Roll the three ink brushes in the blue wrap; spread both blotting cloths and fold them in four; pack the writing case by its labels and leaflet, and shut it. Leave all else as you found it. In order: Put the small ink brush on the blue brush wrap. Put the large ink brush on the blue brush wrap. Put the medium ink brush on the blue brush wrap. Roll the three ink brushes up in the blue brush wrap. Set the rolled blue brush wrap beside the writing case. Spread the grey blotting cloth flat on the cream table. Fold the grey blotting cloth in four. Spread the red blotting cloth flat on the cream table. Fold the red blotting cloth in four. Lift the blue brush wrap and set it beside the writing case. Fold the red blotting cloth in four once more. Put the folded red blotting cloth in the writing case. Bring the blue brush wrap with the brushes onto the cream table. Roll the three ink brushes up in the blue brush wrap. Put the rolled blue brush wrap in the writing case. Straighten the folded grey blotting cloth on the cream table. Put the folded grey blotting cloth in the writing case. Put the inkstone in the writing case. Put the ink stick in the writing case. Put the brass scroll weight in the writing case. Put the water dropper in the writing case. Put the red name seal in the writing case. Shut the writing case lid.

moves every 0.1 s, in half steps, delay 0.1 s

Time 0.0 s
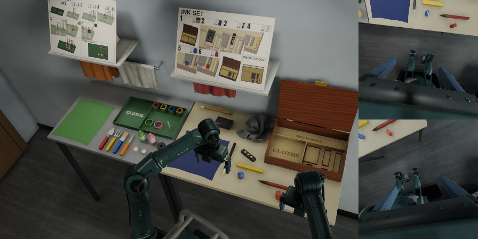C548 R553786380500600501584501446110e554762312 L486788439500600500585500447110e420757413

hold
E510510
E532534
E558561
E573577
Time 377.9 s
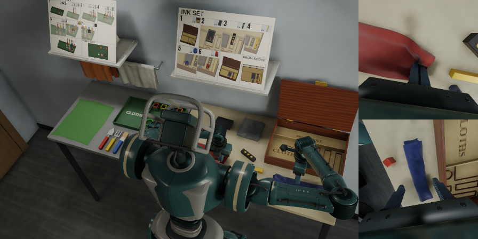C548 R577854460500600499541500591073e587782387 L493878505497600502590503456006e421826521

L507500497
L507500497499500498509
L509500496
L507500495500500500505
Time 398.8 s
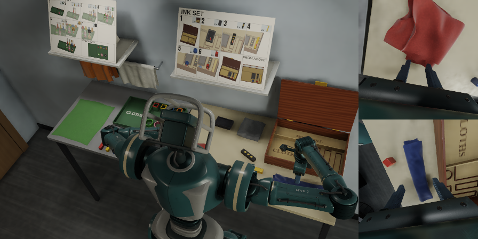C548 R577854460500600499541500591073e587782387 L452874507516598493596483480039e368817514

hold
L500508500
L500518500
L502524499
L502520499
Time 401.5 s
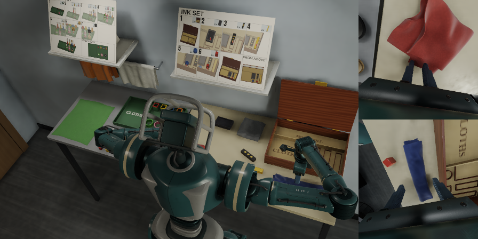C548 R577854460500600499541500591073e587782387 L445877510519598492594480471021e360813510

L496506500505506507500
L497508499508504516500
L500508500509502522500
L498508501509502522500
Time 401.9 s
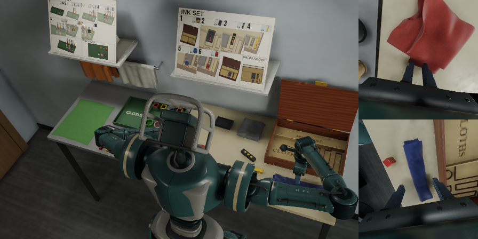C548 R577854460500600499541500591073e587782387 L445878510512599496593487466022e365815512

L498506501506502515500
L498504501503500507500
hold
hold
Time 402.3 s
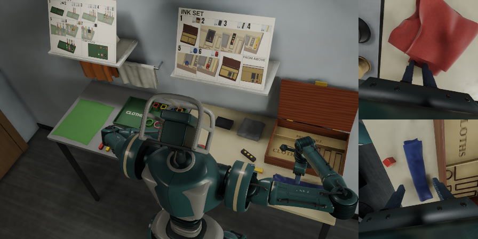C548 R577854460500600499541500591073e587782387 L445878510503600499594497466022e368817514

L499504498500500500504
L501504497500500500510
L505504496
L506504498501502502508
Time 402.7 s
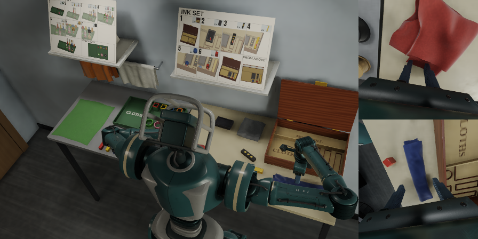C548 R577854460500600499541500591073e587782387 L445878510503600499594497466032e369818514

L506504498
L506504498501502502506
L507504497
L507504497498500501506
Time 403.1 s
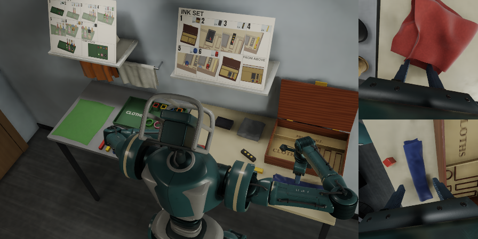C548 R577854460500600499541500591073e587782387 L447878509502600500593498464044e371819515

L507504495
L505504496500500500503
L503504497500502500500
L503504497
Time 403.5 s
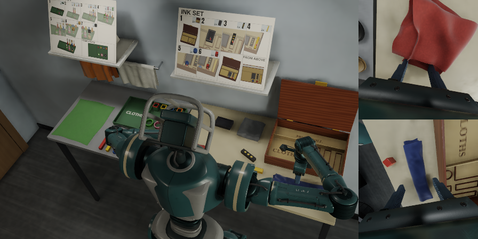C548 R577854460500600499541500591073e587782387 L448878509502600500593498464052e372819515

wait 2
L500504500
hold
L500504500500500500505
L502504499e504496505
L505504496500500500511
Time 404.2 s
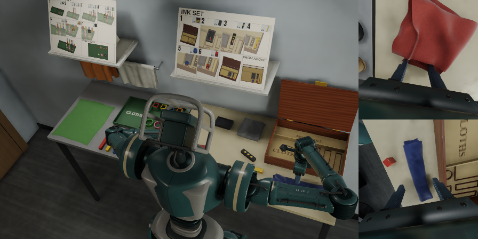C548 R577854460500600499541500591073e587782387 L448878509502600500593498464056e372819515

L505504496498502501500
L505504496499502503507
L507504495
L507504497500502500503
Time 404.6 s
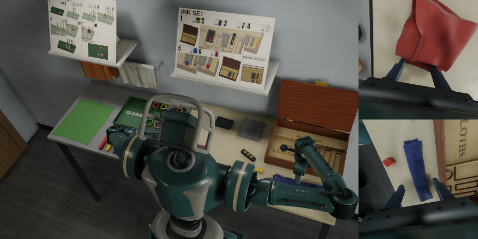C548 R577854460500600499541500591073e587782387 L449878508501600500593499463069e374820516

L506504498
hold
L501498497
L501490497
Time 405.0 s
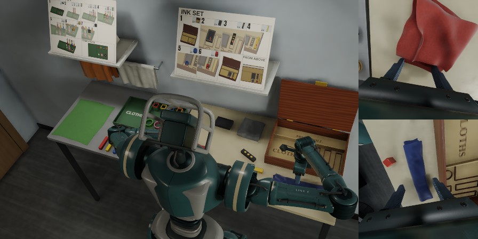C548 R577854460500600499541500591073e587782387 L450878508502600500593498462071e375820516

L500482500
L501474502500500500497
L503470507500504500500
L508468514501508502495
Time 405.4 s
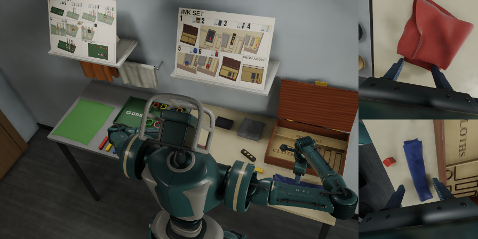C548 R577854460500600499541500591073e587782387 L450874508502600500592498462069e375818518

L511468523501512502500
L514468529501516502496
L512472525500516500500
L510478520500512500500
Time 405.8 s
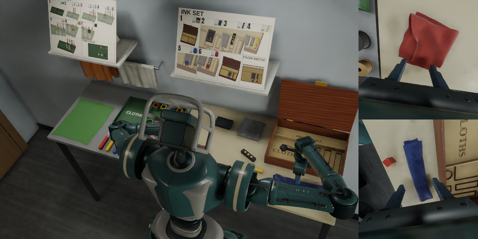C548 R577854460500600499541500591073e587782387 L453867513501600500588499453060e378816521

L505488513
hold
hold
hold
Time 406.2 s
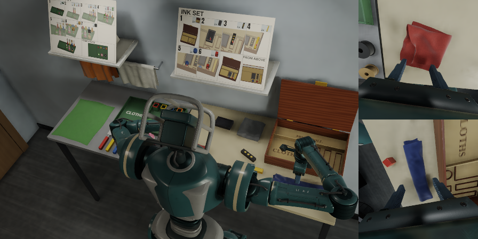C548 R577854460500600499541500591073e587782387 L454865515501600500587499450060e379815521

L496512501
L491524506499500498497
L486534508
L486536508499498498496
L487534505499498498500
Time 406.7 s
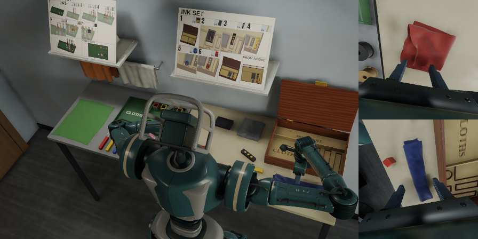C548 R577854460500600499541500591073e587782387 L451871516502600500587498451056e375816519

L491530504499498498500
L494526502
L498522501
L500516500
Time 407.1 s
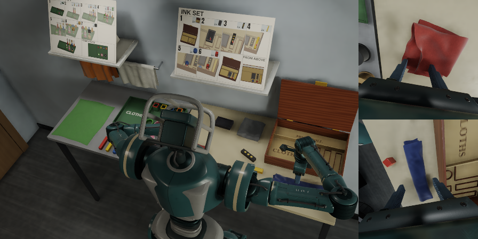C548 R577854460500600499541500591073e587782387 L450877516502600499587498451056e374817517

L500510500
L500506500
hold
hold
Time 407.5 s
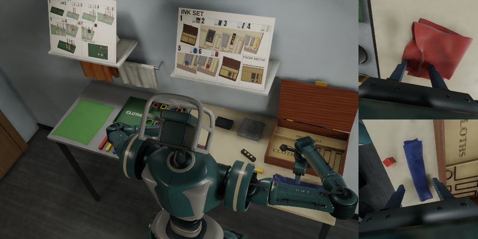C548 R577854460500600499541500591073e587782387 L450878516502600499587498451056e374818517

hold
L498504501500500500496
L496504501499500498490
L494504502
L493504505500500500490
L491504506498500501500
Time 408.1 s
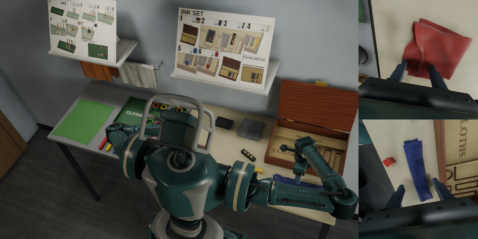C548 R577854460500600499541500591073e587782387 L450878517503600499587497451055e373817517

L490504506497500499490
L491504504499500498490
L493504503500500500490
L494504502500500500494
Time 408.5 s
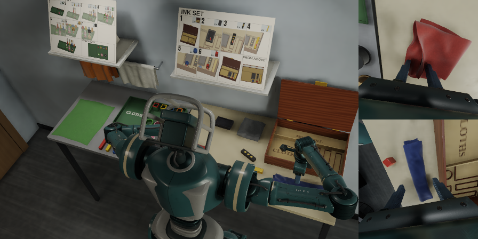C548 R577854460500600499541500591073e587782387 L448878518504600499587496451034e371816516

hold
L498498501
L498492501
L498482501
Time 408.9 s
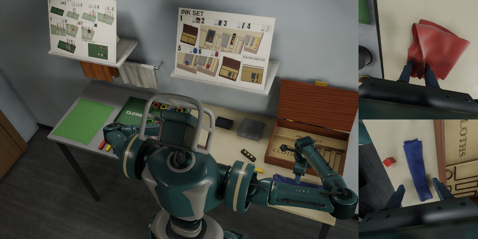C548 R577854460500600499541500591073e587782387 L447878518504600499587496451030e370816516

L500474500
L506470500
L512466504501500502503
L522464506501502504500
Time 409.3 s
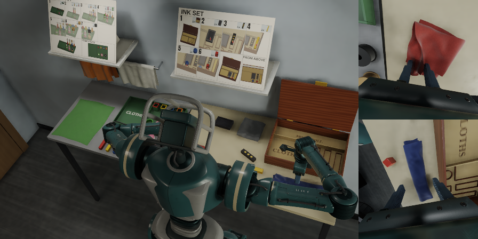C548 R577854460500600499541500591073e587782387 L448872518504600499587496451030e371814518

L527464509501502504503e535490525
L527468509501502504500
L520474507501502504500
hold
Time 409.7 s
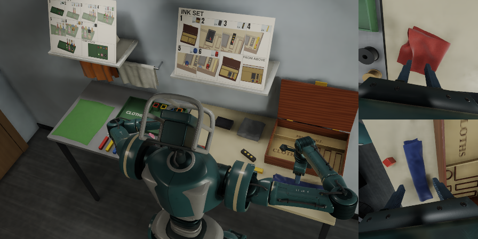C548 R577854460500600499541501591073e587782387 L453865520501600500587499450034e378813522

L503496501
L500500500
hold
L500502500500500500505
L489508498499504498500
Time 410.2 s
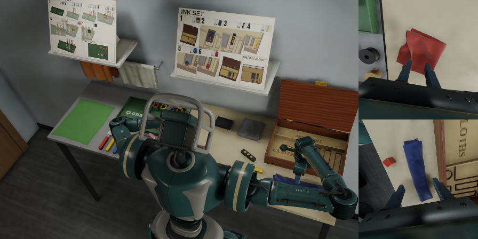C548 R577854460500600499541500591073e587782387 L454864520500600500586500450034e379813522

L478516498498508494511
L467522498497510493500
L464526497497512493504
L471528496497510493500
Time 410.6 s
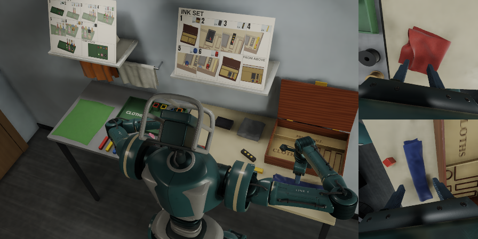C548 R577854460500600499541500591073e587782387 L449868520504600499583496445050e370812518

L477530496498508494500
L489532498
L496532500
L500530500
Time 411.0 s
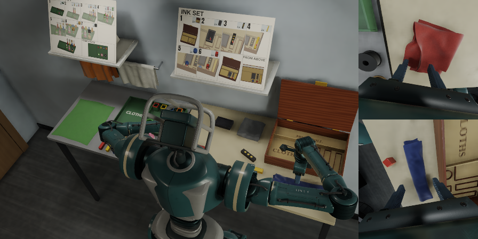C548 R577854460500600499541500591073e587782387 L445874519507600497580493441051e367812516

L500526500
hold
hold
L500504500
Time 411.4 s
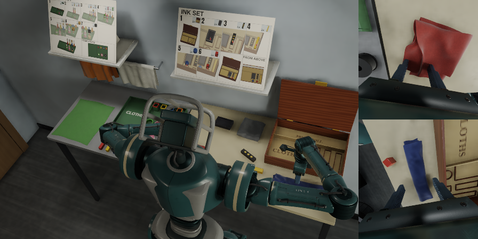C548 R577854460500600499541500591073e587782387 L445878519507600497581493441051e367813515

hold
L500504500499500498493
L498504501
L496504501499500496490
L495504504496500495500
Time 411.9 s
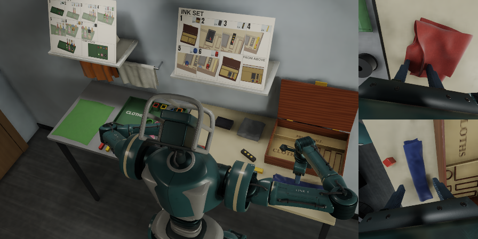C548 R577854460500600499541500591073e587782387 L445878519507600497580493441040e366813515

L493504505496500495492
L491504506498500494500
L491504506498500494493
L490504506497500493500
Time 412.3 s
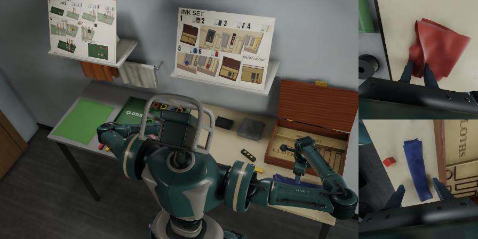C548 R577854460500600499541500591073e587782387 L443878520511599496580489441023e363811514

L493504505494500491493
L491504506494500491500
L493504505494500490495
L493504505496500491500
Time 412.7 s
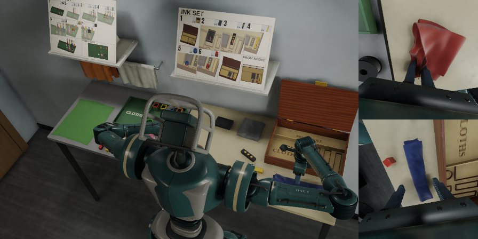C548 R577854460500600499541500591073e587782387 L442878521516598493579482441014e360809512

L493504505497498493500
hold
L496506501
hold
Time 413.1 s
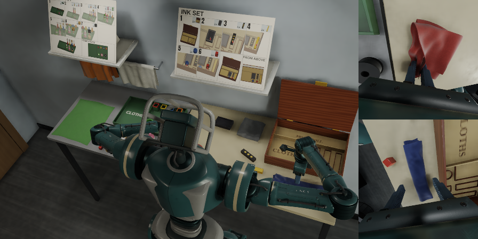C548 R577854460500600499541500591073e587782387 L442877522521597491578478442014e358808511

hold
L498506501499500496509
L500504500498500494510
L499504498497500493503
L501504497494500491500
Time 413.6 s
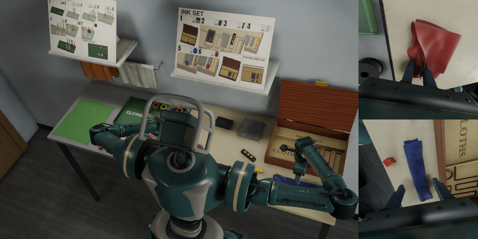C548 R577854460500600499541500591073e587782387 L442877522524597490578475442023e357808510

L503502497494500491497
L504500494496500495503
L504494494
L503486497501500504504
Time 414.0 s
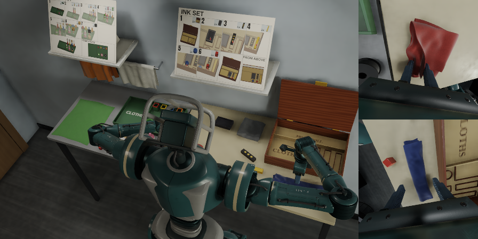C548 R577854460500600499541501591073e587782387 L442876521527595488577471443030e356807509

L504476499505500507500
L506470498504500511500
L510466498505498513500
L515464500506498515503
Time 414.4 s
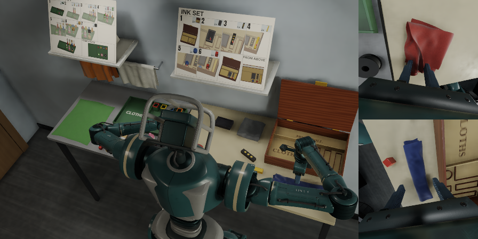C548 R577854460500600499541500591073e587782387 L444871521521597491579478442030e359807512

L521462505507498517500
L526464505507496517500
L524470506506496515500
L517478504504498511500
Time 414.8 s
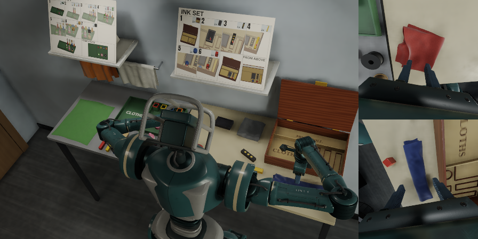C548 R577854460500600499541500591073e587782387 L448863522510599496582489444033e368809518

L510488503503498507500
hold
L500500500
hold
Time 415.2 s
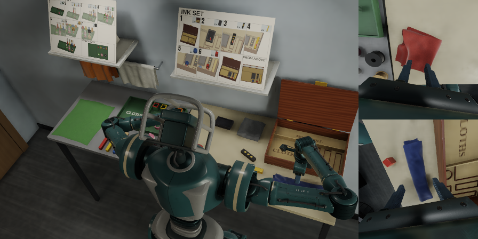C548 R577854460500600499541500591073e587782387 L449862522507600497583493444033e371809520

R500502500 L498498501
R504510499 L492492501499500498500
R509520494 L484484502500500496500
R512526493 L477476502
R512532493500500500503 L473472502502500495500
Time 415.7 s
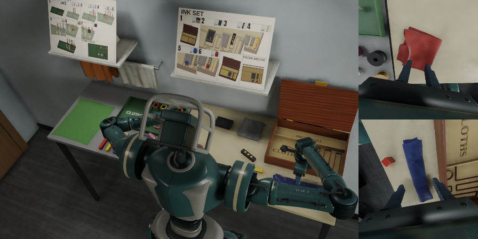C548 R579856459500600499541501591073e587782387 L447859522509600497583491444033e367807518

R512536493 L469468503502500493500
R514536492 L465468505502500493500
R510536494 L464466506502500493500
R509536494 L459466505502500493500
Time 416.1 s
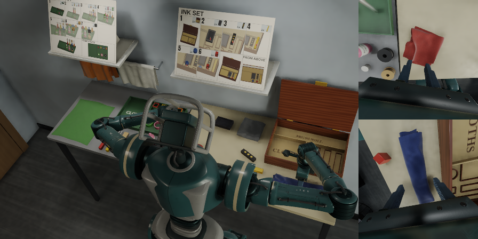C548 R581864458500600499541501591076e587783388 L441853523513599499582488444033e358801513

R505536496 L452462508502500493500
R504536499 L443458507503498492500
R502536499 L436454508505498490500
R502534499 L435454508505498490500
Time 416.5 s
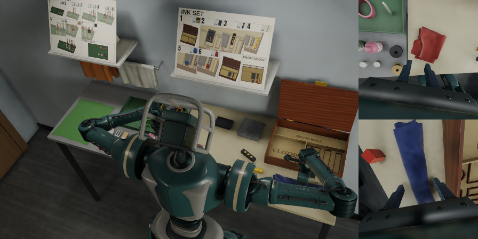C548 R582871457500600499541501591076e588783390 L430844525519598501582485444033e345790502

R502528499 L442462510505498492500
R500522500 L455472507503500492500
R500512500e497508499 L475484503
hold
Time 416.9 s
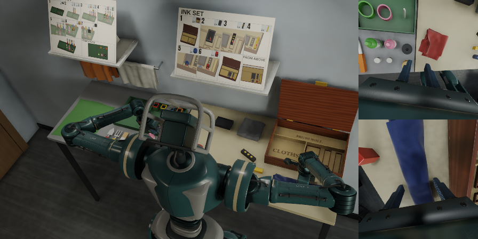C548 R582877457500600499541501591076e588784392 L419837526525597504581481444033e338779490

hold
hold
R498500501500500500497
hold
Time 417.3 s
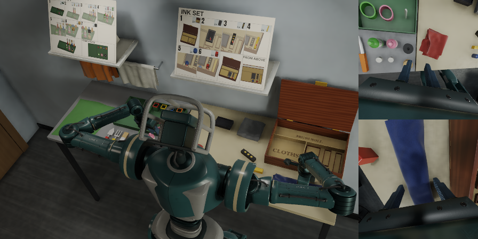C548 R582877457500600499541500591075e588785392 L419836527525597504581481444033e338780490

R500500500500500500497
hold
R500500500500500500497
hold
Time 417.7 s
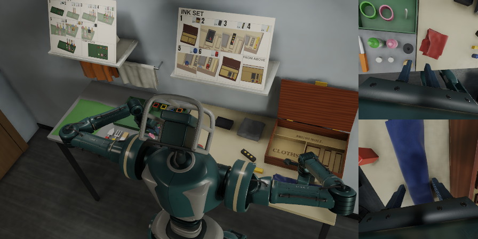C548 R582877457500600499541500591067e588785392 L419836527525597504581481444033e338780490

R500500500500500500497
hold
R500500500500500500497
hold
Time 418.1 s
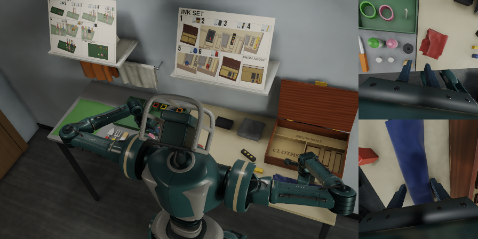C548 R582877457500600499541500591061e588785392 L419837527525597504581481444033e338780490

R500500500500500500497
hold
R500500500500500500497
hold
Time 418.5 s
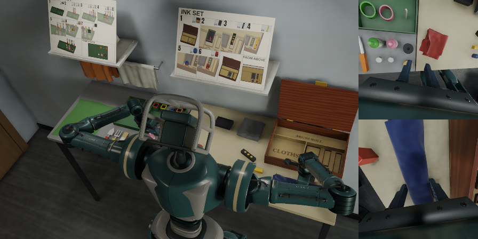C548 R582877457500600499541500591055e588785392 L419837527525597504581481444033e338780490

R500500500500500500497
hold
R500500500500500500497
hold
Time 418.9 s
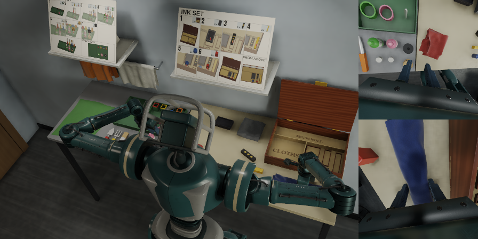C548 R582877457500600499541500591050e588785392 L419837527525597504581481444033e338780490

R500500500500500500497
hold
R500500500501500502497
hold
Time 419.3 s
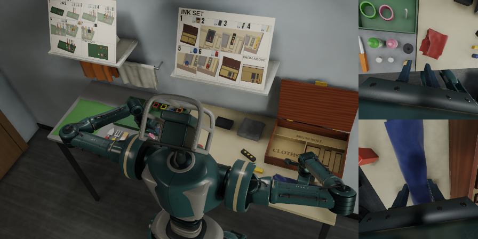C548 R582877457500600499541500591047e588785392 L419837527525597504581481444033e338780490

hold
hold
hold
R500488500499504498500
R500472500500506500500
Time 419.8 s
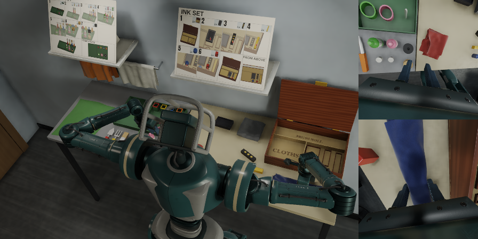C548 R582877457500600500541500591047e588784391 L419837527525597504581481444033e338780490

R500456500500508500500
R500450500500508500500
R501446502500510500500
R501444502500512500500
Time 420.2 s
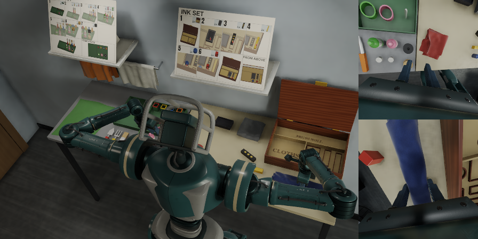C548 R582868457500600500546500589047e587784387 L419836526525597504581481444033e338780490

R501444502500512500500
R498450501500514500500
R500460500500514500500
R501468502500516500500
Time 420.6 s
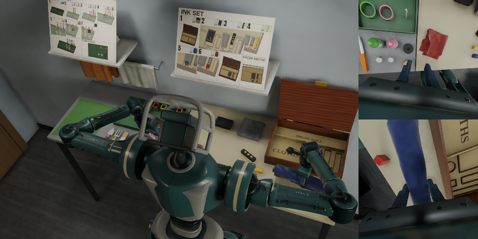C548 R582857457500600500555500584047e586784384 L419837527525597504581481444033e338780490

R501476502500516500500
R499482503500518500500
R500486504500522500500
R501486508500524500500
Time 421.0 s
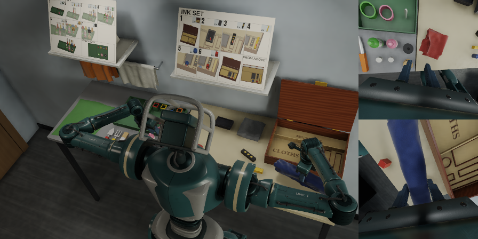C548 R582852458500600500565500576047e585784383 L419837527525597504581481444033e338780490

R501488508500526500500
R501488508500528500500
R500488511500530500500
R501488513500530500500
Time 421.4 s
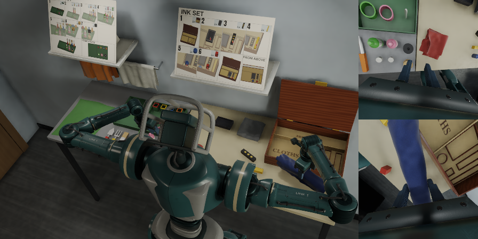C548 R583849459500600500579500562047e586783385 L419836527525597504581481444033e338780490

R501488513500532500500
R501490513502534499500
R501490513502536499500
R501490514503538501500
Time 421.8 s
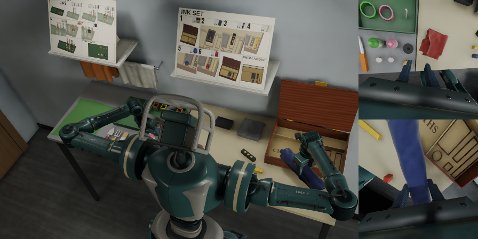C548 R583847462501600501591499542047e587782387 L419837527525597504581481444033e338780490

R500492515503538501500
R500492515502538499500
R502492516500538500500
R502494516501540502500
